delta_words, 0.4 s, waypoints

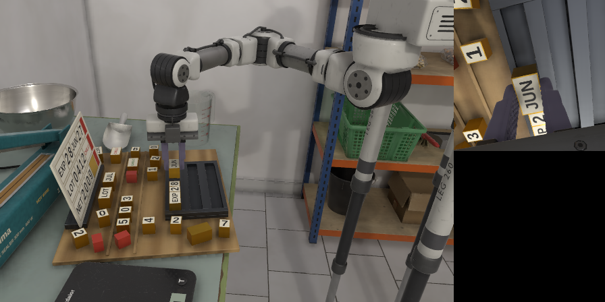R -110 444 756, 0 100 -1, 99 0 14, 24. Base. Camera 521, 2 47 88, 100 -3 0

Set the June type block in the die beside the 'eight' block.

R down 15 near 3 tipaway 0 close 10 B500500500
